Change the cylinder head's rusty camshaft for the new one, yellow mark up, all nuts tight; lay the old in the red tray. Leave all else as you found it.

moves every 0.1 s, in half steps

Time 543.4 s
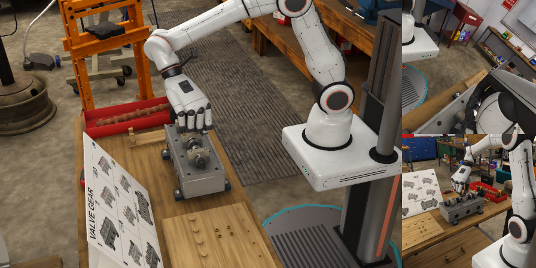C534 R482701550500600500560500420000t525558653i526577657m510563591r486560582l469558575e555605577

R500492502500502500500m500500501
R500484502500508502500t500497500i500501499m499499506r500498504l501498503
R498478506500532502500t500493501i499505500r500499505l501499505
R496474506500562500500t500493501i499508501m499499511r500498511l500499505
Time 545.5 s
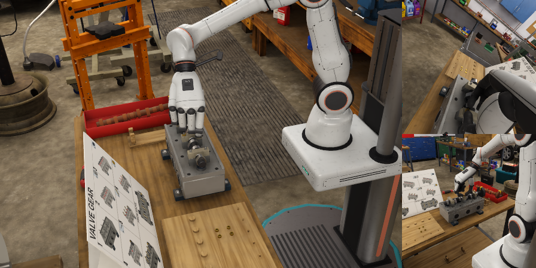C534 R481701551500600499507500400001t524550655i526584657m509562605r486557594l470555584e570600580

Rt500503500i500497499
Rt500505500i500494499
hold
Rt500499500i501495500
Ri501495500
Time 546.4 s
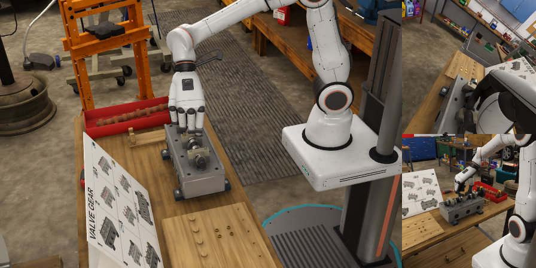C534 R481701551500600500507500400000t524552655i526578657m509562604r486557593l470556583e570600580

Rt501505498i501496498m500500495r500500496l501501496
Rt501506498m500500495r500500496l501501496
Rt501504499i501497499r500500496
Rm500500496r500501496l500501497
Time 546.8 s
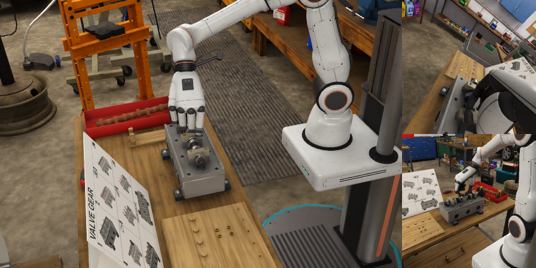C534 R481701551500600499507500400000t524553655i527578657m509562597r486557587l470557578e570600580

Ri500496498m500500496r500501496l500501497
Rt500505498m500500496l500501497
R502500502500502500500t501506497i501494497m500501496r500501497l500501497
R502500502500516500500t501507496i501493496m500501497r500501497
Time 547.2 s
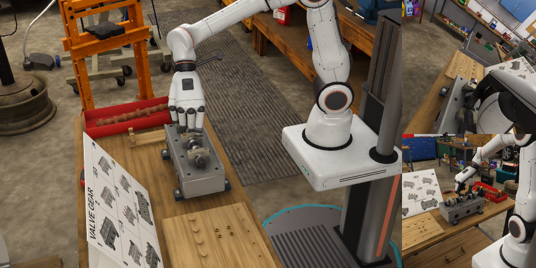C534 R481701551500600500505500400000t524553655i526578657m509562592r486558583l469558574e570600580

R500500502500534500500t501507497i501494497m500501497l500501498
R502500504500562502500i501493497m500501498r499502498
R502500504500582502500t502508496m500501498r499502498
R504500504500584502500t502509496i501493496
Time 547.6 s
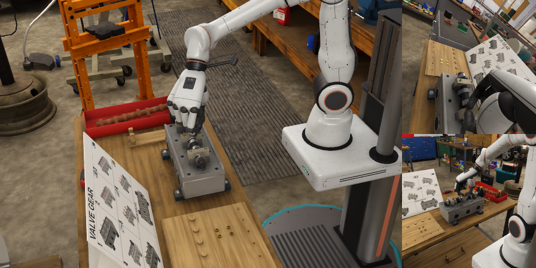C534 R481701551501600500457500410000t523553655i526578656m509564589r486560580l469559573e583597579

R504500502500578502500r500501499
R504498502502568504500
R504498500502556504500
R504498500502550502500
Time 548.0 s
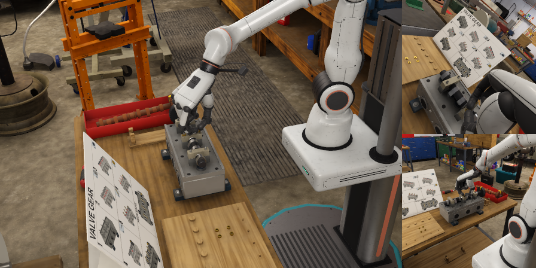C534 R482701552501600500420500440000t523553655i526578656m509564589r486561580l469559573e598597579

R504500500500544502500
R504500500500540502500
R504500500502538502500
R502500500502536502500
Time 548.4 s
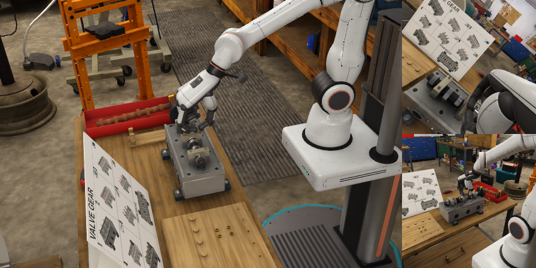C534 R482701552500600500405500468000t523554655i526578656m509564589r486561580l469559573e605598580

R502500500502534502500
R502500500500532500500
R502500500500532500500
R502498500502534500500
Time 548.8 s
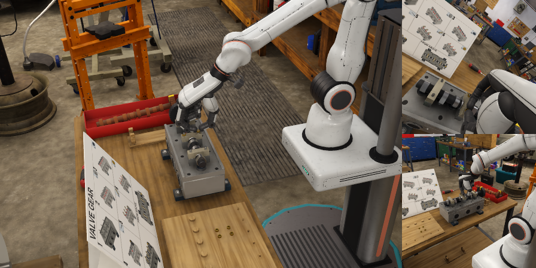C534 R482701552500600499400500492000t524554655i526578656m509564589r486561580l469559573e607598582

R502498498502538500500
R502498498502544500500
R502498498502548500500
R502498498502558500500
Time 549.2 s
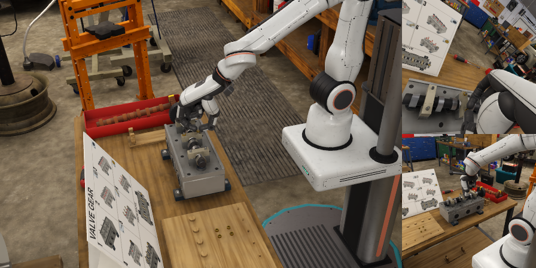C534 R483701552501600500404501527000t524554655i526578656m509564589r486561580l469559573e605598583

R502498498502568500500
R504500496502576500500
R504500496502582500500
R504500496502586500500
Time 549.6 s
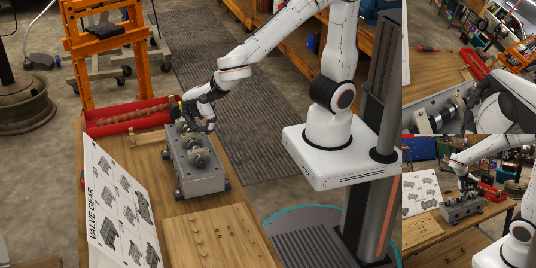C534 R483701552500600499435500576000t524554655i526578657m509564589r486561580l469559573e593597579

R502502494500592498500
R502502494500596498500
R500502494500600498500
R500502496500602496500i501493497
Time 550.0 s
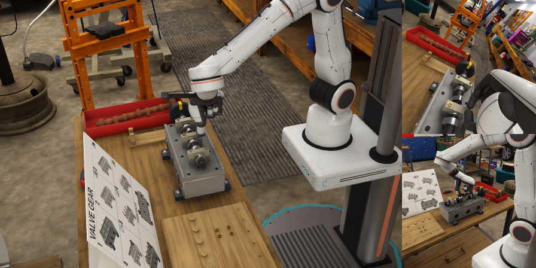C534 R484701551499600499504501600000t524554655i526578656m509564589r486561580l469559573e574599568

R498500496500602496500
R498500496500604498500
R498502498500604498500
R498502498498604498500
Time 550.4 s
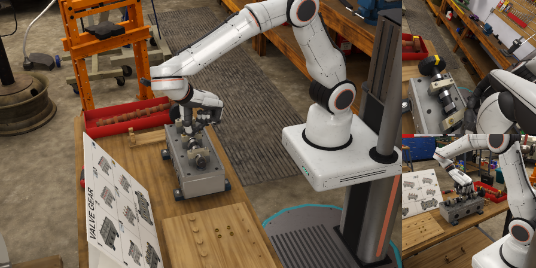C534 R483701550500600500573500568000t524554655i526579657m509564589r486561580l469559573e556607562

R498500500498606500500
R498500500498604500500
R498500500498602500500
R498502502496604500500
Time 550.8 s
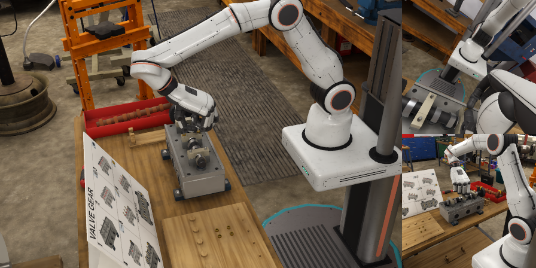C534 R483701550500600501600500496000t524554655i526579657m509564589r486561580l469559573e546611567

R498502504496602500500
R500500504496570500500
hold
R502500502498504502500
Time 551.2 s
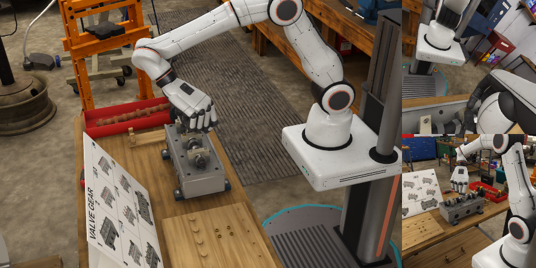C534 R482701550501600500590499457000t524554654i526579657m509564589r486561580l469559573e548609573

hold
hold
R504500502498490502500t502507496
R504500502498476502500t501503499i501497499
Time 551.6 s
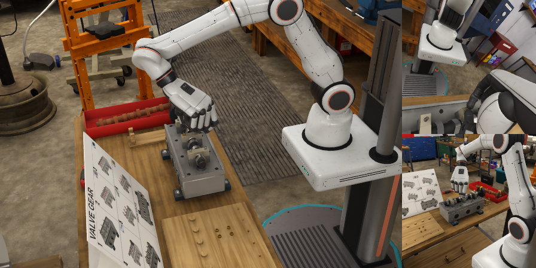C534 R482701550499600499592500461000t524554655i526578657m509564589r486561580l469559573e548609573

R504500502500444500500t500499500i500501500
R504500502502412500500
R504500500502398500500t500498500i499503500
R504500500502396500500t500497500
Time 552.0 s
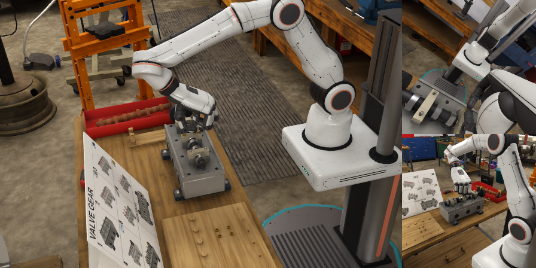C534 R483701550499600498597501525000t524553655i526580657m509564589r486561580l469559573e547610567

R504500500502396500500t500497500i499504500m500500501r500500501l500500501
R504500502504396500500m500499507r500498506l500500504
R504498502504394500500i500502500m500497510r500498505l501497507
R504498502502394500500m500498511r500498509l501498504
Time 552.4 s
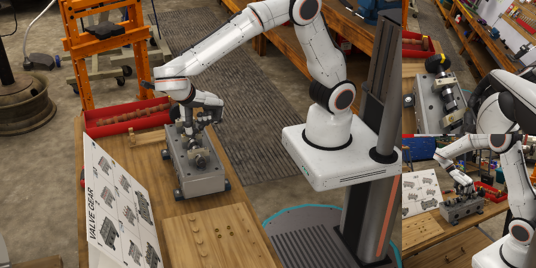C534 R483702550501600498550501587001t524550655i525584657m509561597r486559585l469557578e557606563

R504496502502398500500m500500507l501497506
R502496504502396502500m500501506r500499507l501499506
R502496504502396502500t501500500r500500503l501499505
R502496504500398502500m500500503r500500503
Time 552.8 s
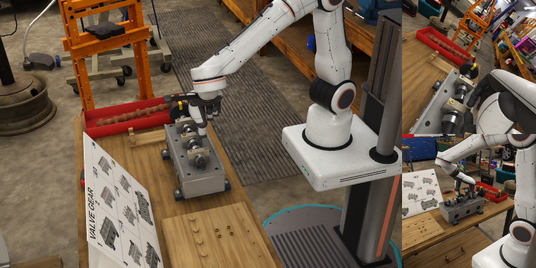C534 R484702551502600500474501597001t524550655i526584657m509562604r486558592l470556584e575599568

R500496502500402502500r500499501
R500494504500406502500r500499501l500500501
R500494504498410502500
R498494504498416504500
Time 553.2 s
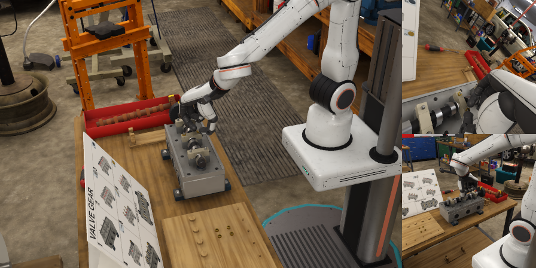C534 R483702552502600501418501557001t525550655i526584657m509561605r486557594l469556585e594597579

R498496502498426504500
R498496502496434502500
R498496502496440502500
R498496502498450504500
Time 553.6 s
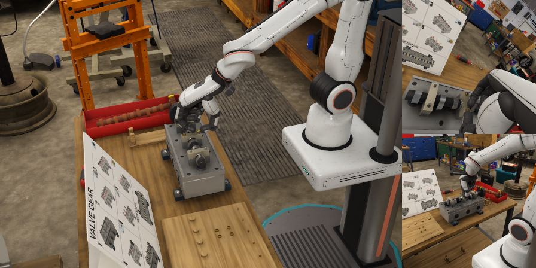C534 R483702552502600501401502511001t525550655i526584657m509561605r486557594l469556585e605598583

R498496500498458504500
R498498500498462502500
R500498502498464502500
R500498502498466500500
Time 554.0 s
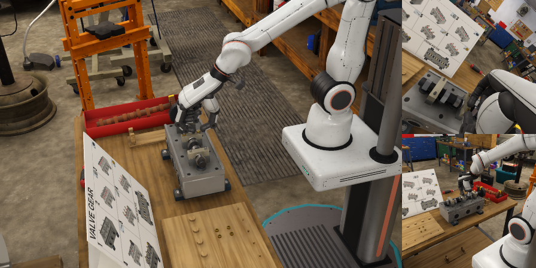C534 R483702552500600501402501482001t525550655i526584657m509561605r486557594l469556585e607598582

R498498500498466500500
R498498500498466500500
R498498500498466500500
R498496500496464500500
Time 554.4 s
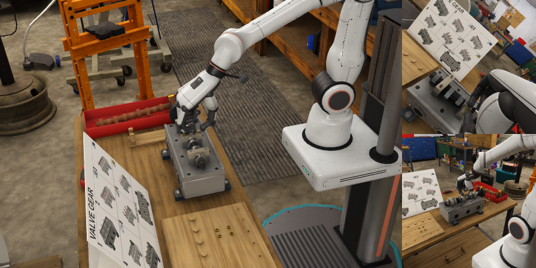C534 R482702552500600501410501457001t525550655i526584657m509561605r486557594l469556585e605598580

R498498500496460500500
R498498500498454500500
R498498500498448500500
R498498500498444500500
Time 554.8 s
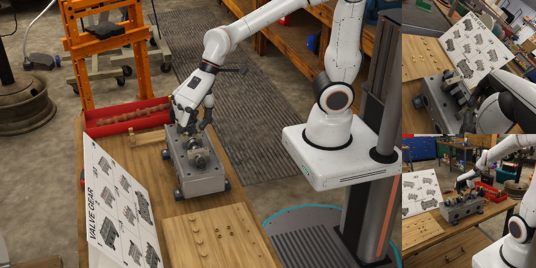C534 R482701552499600501431500427001t525550655i526584657m509561605r486557594l469556585e597597579

R498500500498434500500
R498500498498426498500
R498500498498416496500
R500500498498406496500
